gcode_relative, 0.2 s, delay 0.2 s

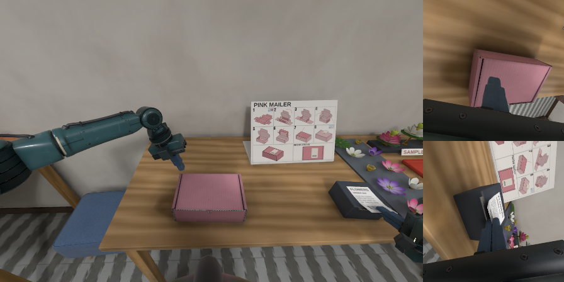R 372 -535 93, 92 -7 -38, 38 -2 93, 0. L 523 102 146, -2 -34 -94, -3 -94 34, 0. Base. Camera 117 -2 562, 80 -1 -60, -2 -100 0

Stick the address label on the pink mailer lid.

T1 G91 G1 X-2.4 Y0.3 Z21.5
